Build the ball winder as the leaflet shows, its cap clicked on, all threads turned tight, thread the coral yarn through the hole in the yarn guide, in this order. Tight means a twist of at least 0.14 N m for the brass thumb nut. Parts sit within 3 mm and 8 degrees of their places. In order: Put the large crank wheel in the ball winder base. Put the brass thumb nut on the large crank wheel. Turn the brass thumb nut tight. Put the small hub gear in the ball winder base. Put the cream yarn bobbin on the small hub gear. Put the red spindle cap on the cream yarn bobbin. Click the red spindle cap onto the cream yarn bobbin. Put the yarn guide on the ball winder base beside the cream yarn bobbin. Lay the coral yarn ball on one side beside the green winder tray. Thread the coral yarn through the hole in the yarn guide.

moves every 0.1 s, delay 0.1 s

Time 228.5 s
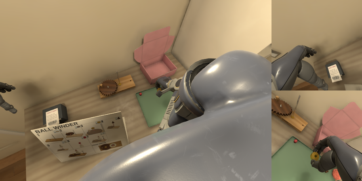C562 R535655330501600499462501592022t515528624i523565625m506565625r490543556l478542551e520624240 L374604292500600500555500416096t515512623i521394624m504394625r487393622l472396602e391605213 E467562

R445500506500501501500
R444500506500501501500e509503502
R444500507500502500500e509507511
R444499507
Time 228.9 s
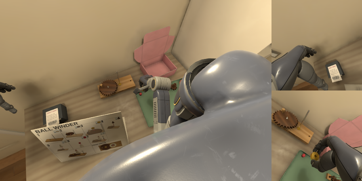C562 R509654334500600500463500593022t515528624i524565625m506565625r490543556l478542551e524624236 L374604292500600500555500416096t515512623i521394624m504394625r487393622l472396602e391605213 E467562

R444499507500501501500
R452500506
R466500504501501501500
R474499503
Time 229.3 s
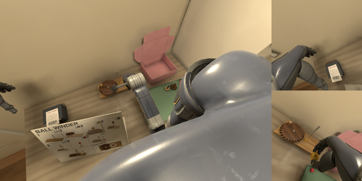C562 R485655337500600500465501594022t515528624i524565625m506565625r490543556l478542551e532630250 L374604292500600500555500416096t515512623i521394624m504394625r487393622l472396602e391605213 E467562

R476500502
R478502502e536502573
R473507506499501500500e528493584
R464513512
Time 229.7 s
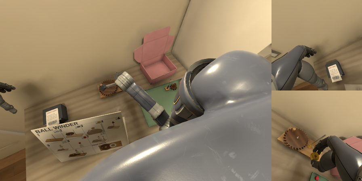C562 R473655338500600501466500594022t515528624i524565625m506565625r490543556l478542551e544633273 L374604292500600500555500416096t515512623i521394624m504394625r487393622l472396602e391605213 E467562

R459518517500501501500
R462527521
R467534523500501502500
R472536523
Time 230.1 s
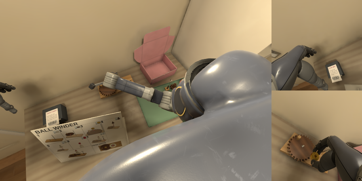C562 R457664345501600500467501594022t515528624i524565625m506565625r490543556l478542551e541627300 L374604292500600500555500416096t515512623i521394624m504394625r487393622l472396602e391605212 E467562

R478531520
R485523515
R492514509
hold
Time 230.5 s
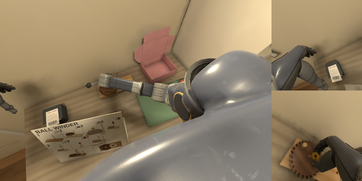C562 R446678354500600500468500595022t515528624i524565625m506565625r490543556l478542551e532622308 L374604291500600500555500416096t515512623i521394624m504394625r487393622l472396602e391605212 E467562

hold
hold
hold
R501500500
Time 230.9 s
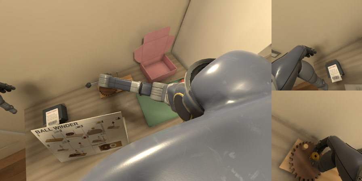C562 R445679355500600500467500595022t515528624i524565625m506565625r490543556l478542551e531622309 L374604291500600500555500416096t515512623i521394624m504394625r487393622l472396602e391605213 E467562

hold
R501502500e499498504
R502504499
R502504500
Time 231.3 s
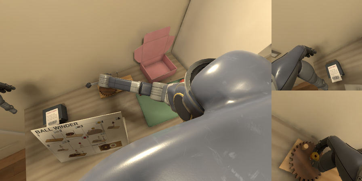C562 R445680355500600500467500595022t515528624i524565625m506565625r490543556l478542551e531622309 L374604291500600500555500416096t515512623i521394624m504394625r487393622l472396602e391605212 E467562

R502504500
R501504499
R501504499
R501504500
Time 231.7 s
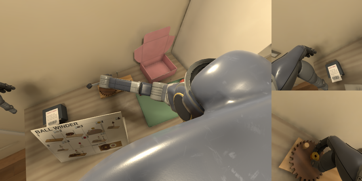C562 R445682355500600500467500595022t515528624i524565625m506565625r490543556l478542551e531622309 L374604291500600500555500416096t515512623i521394624m504394625r487393622l472396602e391605213 E467562

R501504499
R501504499
R501504499
R501503499
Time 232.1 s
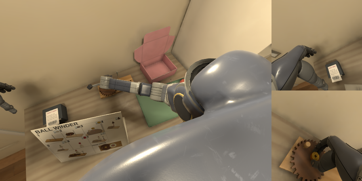C562 R445684355500600500467500595022t515528624i524565625m506565625r490543556l478542551e530622309 L374604291500600500555500416096t515512623i521394624m504394625r487393622l472396602e391605213 E467562

hold
R501499500
hold
R501500499
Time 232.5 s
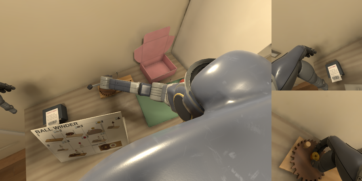C562 R445684355499600500467500595022t515528624i524565625m506565625r490543556l478542551e530622309 L374604292500600500555500416096t515512623i521394624m504394625r487393622l472396602e391605213 E467562

hold
hold
hold
R502500499500521499500
R503500499500542499500
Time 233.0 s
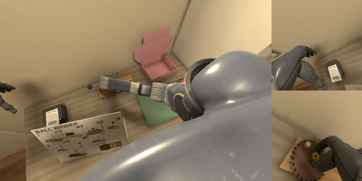C562 R445684355499600500468500595022t515528624i524564625m506564625r490543556l478542551e530622308 L374604291500600500555500416096t515512623i521394624m504394625r487393622l472396602e391605213 E467562

R502500499500549499500
R502500500500548499500
R502500500500543500500
R502500500500537500500
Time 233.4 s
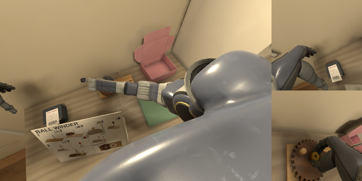C562 R446685355500600500535500594022t515528624i524564625m506564625r490543556l478542551e511617309 L374604292500600500555500416096t515512623i521394624m504394625r487393622l472396602e391605213 E467562

R503500499500531500500
R503500499500518500500
hold
hold
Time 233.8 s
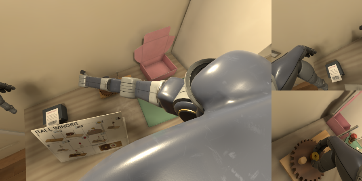C562 R446685355500600500572500569021t515528624i524564625m506564625r490543556l478542551e494607307 L375604291500600500555500416096t515512623i521394624m504394625r487393622l472396602e391605212 E467562

R503500499500499501500t501516496m500493498
R504500499502499507500t500508498i499496499m500497499
R505500498503497513500t500499500i500501500m500501500e537524506
R504500499502480510500t500498500i500502500m500502500e548525504
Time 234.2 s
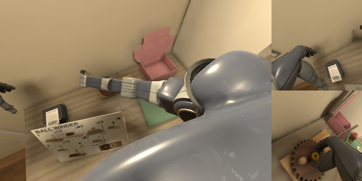C562 R446685355496600501572502569022t514528624i524565625m506565625r490543556l478542551e498610307 L375604291500600500555500416096t515512623i521394624m504394625r487393622l472396602e392605212 E467562

R503501500500457505500t500498500i500503500m500503500e554525501
R502500500499445502500t499497500i500503500m500504500
R501499500500443501500
R500499500501446501500t500499500i500501500e541508499
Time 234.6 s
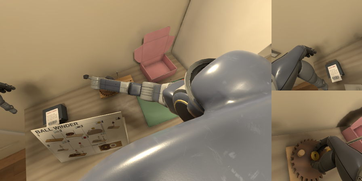C562 R446685355487599495525508596028t515525624i524568626m506568625r490543556l478542551e521621308 L374604291500600500555500416096t515512623i521394624m504394625r487393622l472396602e391605212 E467562

R499499500501449501500
R500499501500452500500e524492516
R500498501500457500500
R501499501500460501500
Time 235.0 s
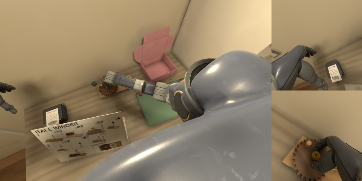C562 R445685355494599488449508586031t515524624i524570626m506570625r490543556l478542551e536622310 L374604292500600500555500416096t515512623i521394624m504394625r487393622l472396602e391605213 E467562

R501499500500471501500i500501500r500499502l500499501e505486520
Rt500499500
R501499500m500501500r500498506l501498505
Rr500499504l501499504
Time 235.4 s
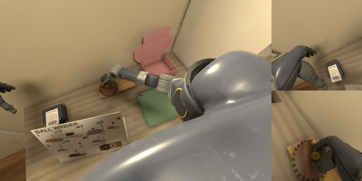C562 R446685355499599486419507558031t515524624i524570626m506570625r490542557l478541552e539617317 L374604291500600500555500416096t515512623i521394624m504394625r487393622l472396602e391605212 E467562

Rt500500501i500498500m500500501r500499507l501499507
Rt500504501i500494500m500496501r500499505
R501499501t500505500
Rt500507500i500497500m500494500
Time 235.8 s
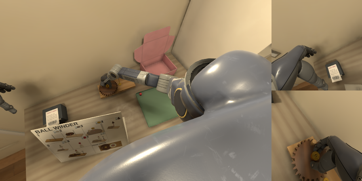C562 R446685355499599486419507559031t515524625i524569626m506570626r490541565l479539559e539617317 L374604291500600500555500416096t515512623i521394624m504394625r487393622l472396602e391605213 E467562

R502500500t500506499i499500499m500494499
R502500500500501500500t500501499m500497499
Rt501507498i499494499m500497498l500500499
R502500499500511500500t501512497i499490499m500495498r500500497l500500497
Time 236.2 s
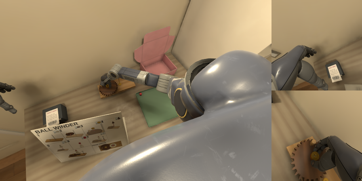C562 R446685355499599486420507559024t515527625i524568625m506566626r490540566l479539560e539617317 L374604291500600500555500416096t515512623i521394624m504394625r487393622l472396602e391605213 E467562

R502500499500527500500t501513497m500494498
R502499499500538500500i499492498r500500497
R502499498500544500500t502514496i499492497r500500497l501501498e480515475
R502500498500548500500t503517495i498490497m500493497l501501498
